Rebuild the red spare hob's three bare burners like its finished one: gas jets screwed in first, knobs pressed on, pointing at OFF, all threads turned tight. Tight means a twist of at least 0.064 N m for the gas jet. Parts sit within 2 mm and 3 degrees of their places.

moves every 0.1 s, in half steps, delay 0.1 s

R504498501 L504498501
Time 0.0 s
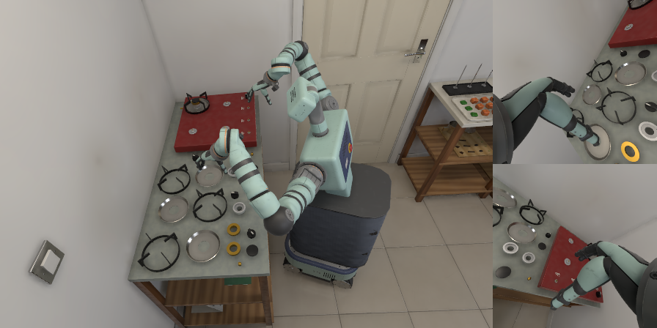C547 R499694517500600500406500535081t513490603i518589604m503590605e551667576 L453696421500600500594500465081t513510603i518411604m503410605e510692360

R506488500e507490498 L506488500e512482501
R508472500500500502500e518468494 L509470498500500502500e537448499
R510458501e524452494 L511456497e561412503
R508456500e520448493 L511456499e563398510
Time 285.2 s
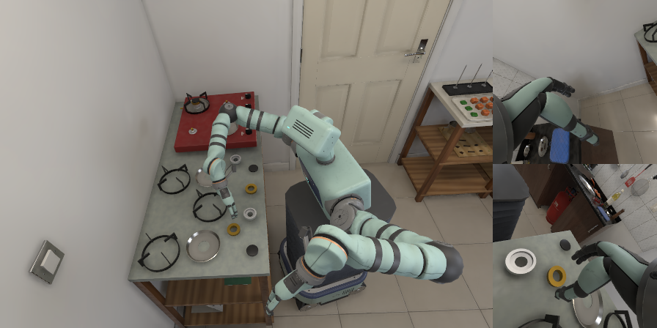C547 R464753411500600501537501407061t513502605i520576606m506577605e464697502 L509686303500600500586500550081t513510603i518411604m503410605e598671315

R552504410498490500500
R552510412498490501500
R550522420498492501500
R542538434498492500500
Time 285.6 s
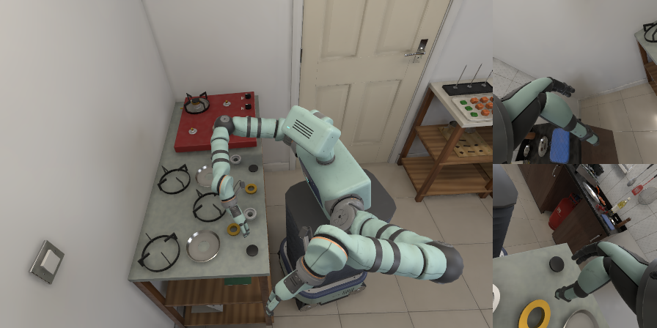C547 R475754390500600501545500411061t513502605i520576606m506577605e461698482 L509686303500600500586500550081t513510603i518411604m503410605e598671315

R528548454498492500500
R515552475498494501500
R506546493
R504530501
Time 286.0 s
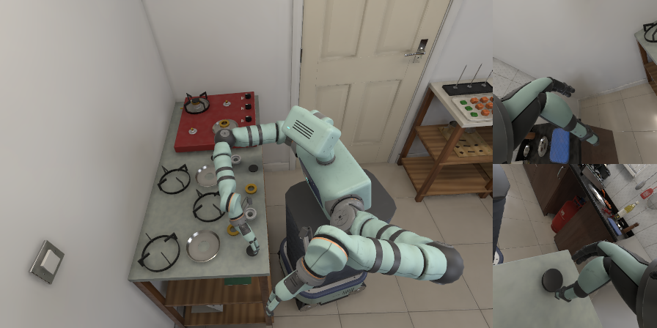C547 R482765379500600500550500413061t513502605i520576606m506577605e461704469 L509686303500600500586500550081t513510603i518411604m503410605e598670315

R501516502
hold
hold
hold
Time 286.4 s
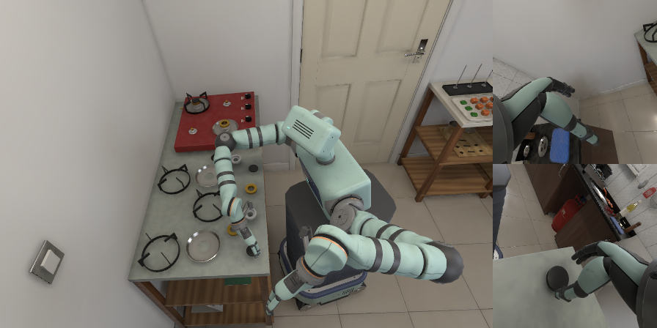C547 R482770378500600500550500413061t513502605i520576606m506577605e461707468 L509686303500600500586500550081t513510603i518411604m503410605e598671315

hold
R501498504
R502498507
hold
hold
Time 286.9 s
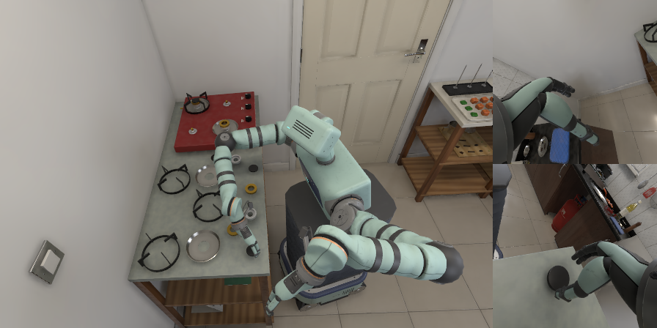C547 R482770379500600500550500413061t513502605i520576606m506577605e461707468 L509686303500600500586500550081t513510603i518411604m503410605e598671315

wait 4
R501508504500498500500
R501518504
R501526504
R501528502t500502500i500499500m500497500
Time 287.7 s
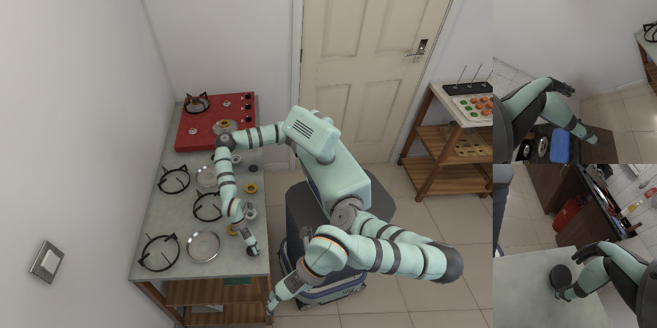C547 R482772379500600500551500414061t513502605i520576606m506577605e461709468 L509686303500600500586500550081t513510603i518411604m503410605e598671315

R501522502t500504500i500497500m500495500
R501514502t500504500m500495500
R501506502t500504500i500497500m500495500
Rt500504500i500497500m500495500
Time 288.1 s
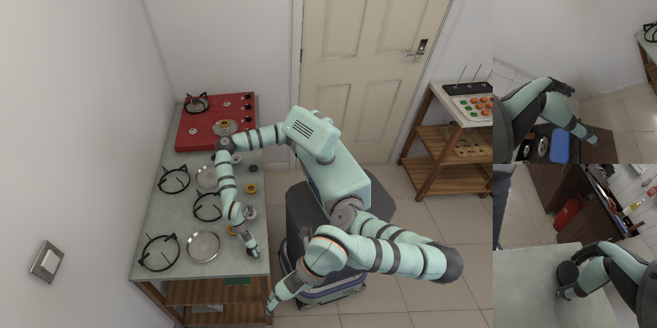C547 R482778379500600500551500414055t513505605i520574606m506572605e461712468 L509686303500600500586500550081t513510603i518411604m503410605e598671315

Rt500504500i500497500m500495500
Rt500504500i500497500m500495500
Rt500499500i500496500m499500500
Rm500501500
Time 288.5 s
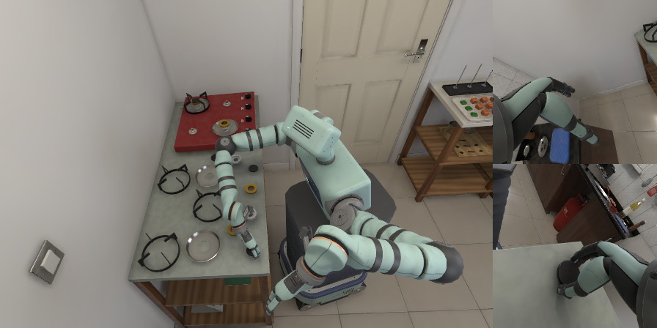C547 R482778379500600500551500414047t513509605i520570606m506568605e461712468 L509686303500600500586500550081t513510603i518411604m503410605e598671315

Ri500496500
Ri500495500
Ri500498500
Rt500510499i500497499m500495499
Rt501520498i499493499m500491498
Rt502526495i499489498m499488497
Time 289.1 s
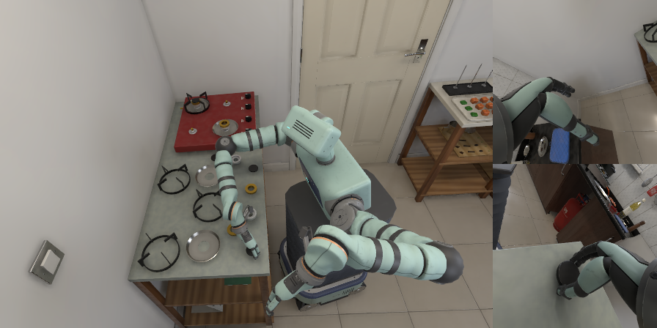C547 R482778379500600500551500414046t513508605i520566606m506568605e461712468 L509686303500600500586500550081t513510603i518411604m503410605e598671315

Ri499488498
Rt502525495i499485498m500486497
hold
hold
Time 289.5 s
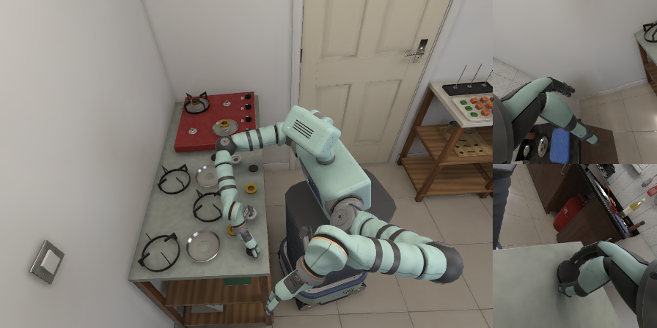C547 R482778379500600500551500414043t513511604i520566605m505566605e461712468 L509686303500600500586500550081t513510603i518411604m503410605e598671315

Rt501522496i498488498m500489497
Rt500514498i499492498m500493498
Rt500505500i500497500m500498500
Rt501500500i500501500m500501500
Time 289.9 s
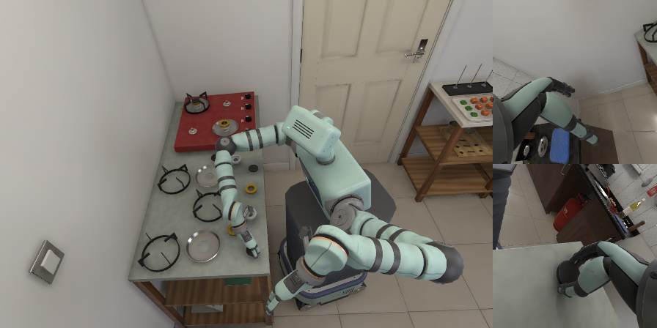C547 R482778379500600500551500414043t513510605i521566605m506566605e461712468 L509686303500600500586500550081t513510603i518411604m503410605e598671315

Rt500499500m500501500
Rt500499500i500502500m500502500
Rt500498500i500502500m500502500
Rt500496500i500506500m500505500
Rt500493500i500509500m500508500
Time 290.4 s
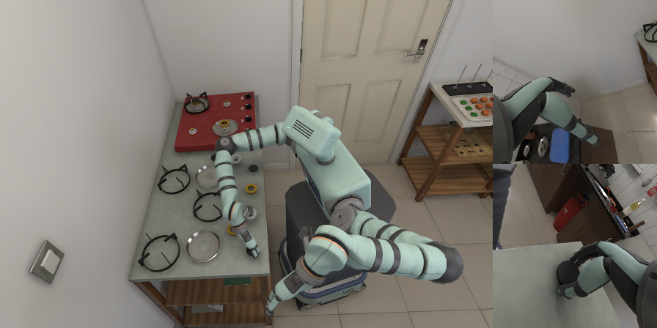C547 R482778379500600500551500414049t513507605i521569606m506569605e461712468 L509686303500600500586500550081t513510603i518411604m503410605e598671315

Rt500495500i499507500
hold
hold
hold
R501494502
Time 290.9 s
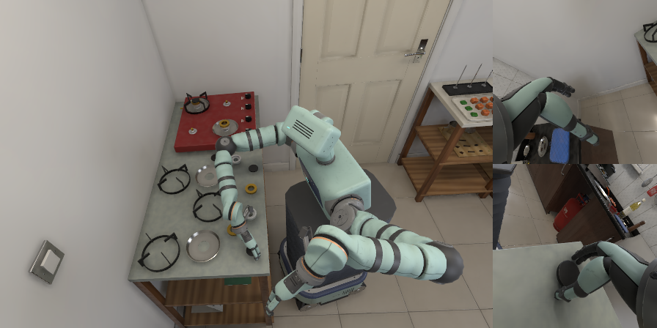C547 R482778379500600500551500414062t513501605i520576606m506576605e461712468 L509686303500600500586500550081t513510603i518411604m503410605e598671315

R501484502t500501500
R501476502500498500500
R501480502500492500500
R501486502500484500500
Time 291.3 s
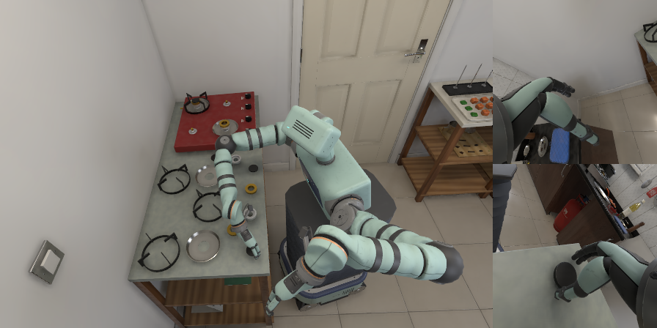C547 R482775379500600500552500415062t513502605i520576606m506576605e461711468 L509686303500600500586500550081t513510603i518411604m503410605e598671315

R501490502500478500500
R501492502500472500500
R502490500500468500500
R502490500500468500500
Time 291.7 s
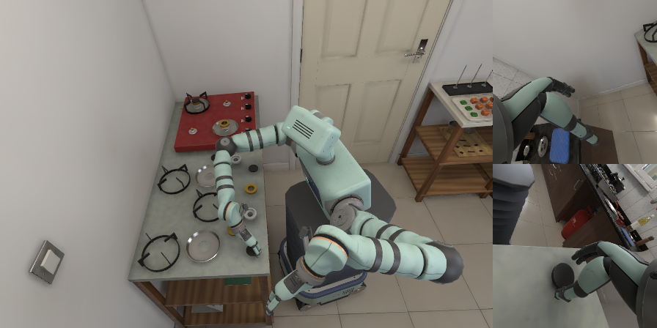C547 R482774379500600500567500426062t513502605i520576606m506576605e462712466 L509686303500600500586500550081t513510603i518411604m503410605e598671315

R501490502500466500500
R501488502500466500500
R501488502500466500500
R501490502500466500500
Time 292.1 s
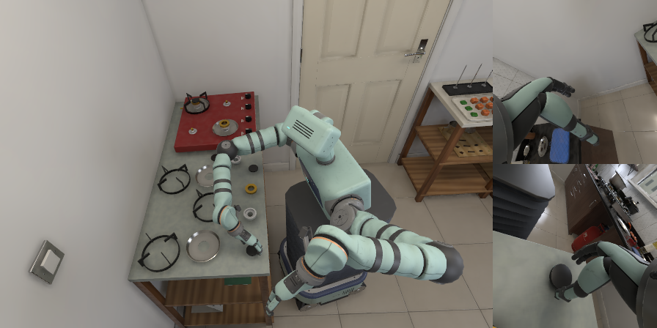C547 R482772379500600500584500446062t513502605i520576606m506576605e463713462 L509686303500600500586500550081t513510603i518411604m503410605e598671315

R501492502500470500500
R503492503500472500500
R501492502500476500500
R501492502500482500500
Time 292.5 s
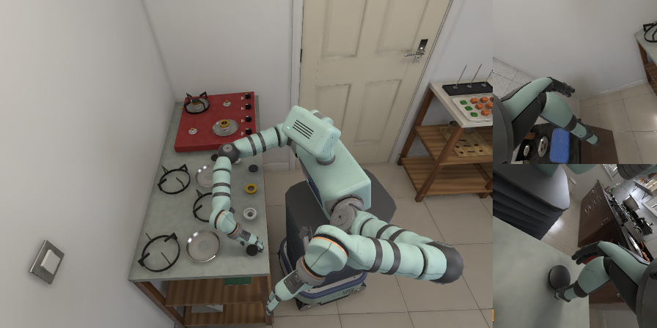C547 R482771379501600500594499467062t513502605i520577606m506576605e464712456 L509686303500600500586500550081t513510603i518411604m503410605e598670315

R501494502500488502500
R501496502500492502500
hold
hold
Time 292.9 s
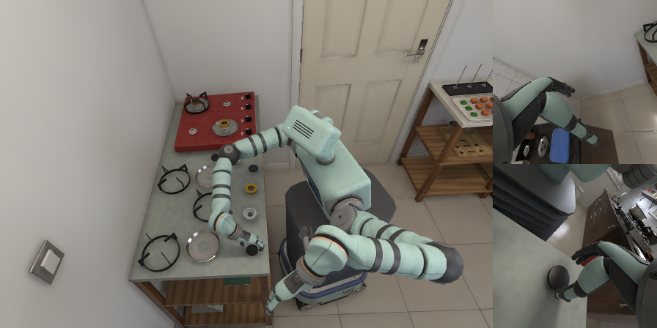C547 R482770379500600500597500475062t513502605i520577606m506576605e466711453 L509686303500600500586500550081t513510603i518411604m503410605e598670315

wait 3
R501506502
R501518504
R501526504
R499528504t500502500i500499500m500497500
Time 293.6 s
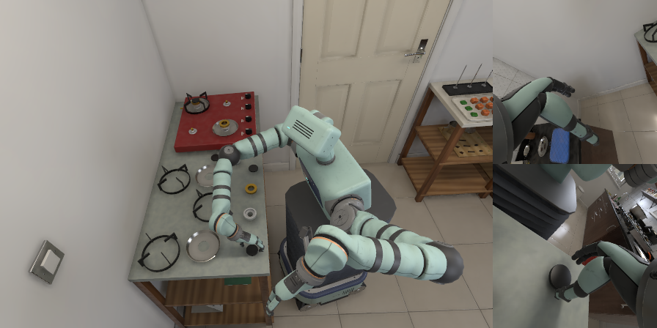C547 R482772380500600500597500475062t513502605i520577606m506576605e466712453 L509686303500600500586500550081t513510603i518411604m503410605e598670315

R500522502t500504500i500497500m500495500
R501514502
R503506503t500504500i500497500m500495500
Rt499504500i500497500m500495500
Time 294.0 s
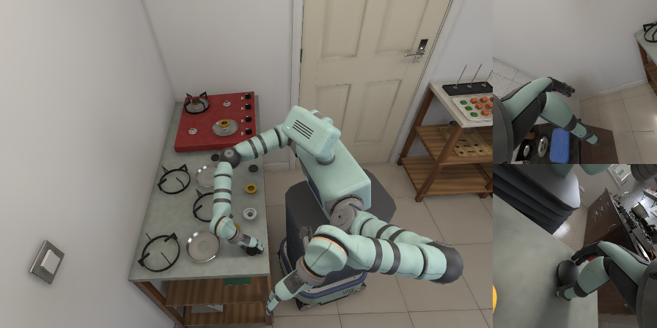C547 R482778380500600500597500475056t513505605i520574606m506572605e466716453 L509686303500600500586500550081t513510603i518411604m503410605e598670315

Rt499504500i500497500m500495500
Rt500504500i500497500m500495500
Rt500504500i500496500m500499500
Rt500499500
